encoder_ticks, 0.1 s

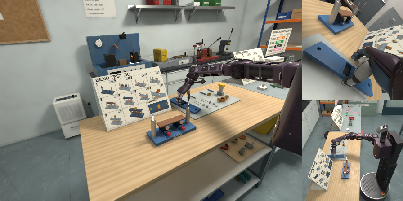R joints 82 36 -94 43 129 -70 -81, 601 -223 48, 0 1 -100, 22 98 1, 66, tips 12 0 104, 20 78 105, 6 79 105, -8 34 56, -18 33 50. Torso joints 654. Base. Camera 115 511 472, 67 -61 -43, -69 -72 -6
2979,2458,980,2532,3521,1251,1124,66,12,0,104,20,78,105,6,79,105,-8,34,56,-18,33,50,654,0,0,2048

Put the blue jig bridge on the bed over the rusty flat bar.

2972,2442,984,2500,3521,1236,1095,66,13,0,105,21,78,105,6,79,105,-8,34,56,-17,33,50,654,0,0,2048
